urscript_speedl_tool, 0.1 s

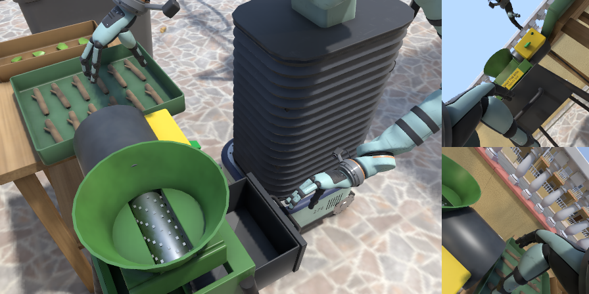R -197 394 574, 0 100 0, -88 0 -48, 81, tips 13 -10 103, 18 89 104, 3 90 105. L 177 685 468, -58 75 -32, 65 67 36, 81, tips 13 10 103, 18 -89 104, 3 -90 105. Camera 1271, -1 73 69, 100 1 0

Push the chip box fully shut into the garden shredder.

speedl(in_tool([0.000, 0.000, 0.000, 0.00, 0.00, 0.00]), a=5) # right
rq_move(0) # right
set_thumb([0.000, 0.000, 0.000]) # right
set_index([0.000, 0.000, 0.000]) # right
set_middle([0.000, 0.000, 0.000]) # right
speedl(in_tool([0.006, 0.010, 0.034, 0.11, -0.03, 0.02]), a=5) # left
rq_move(0) # left
set_thumb([0.000, 0.000, 0.000]) # left
set_index([0.000, 0.000, 0.000]) # left
set_middle([0.000, 0.000, 0.000]) # left
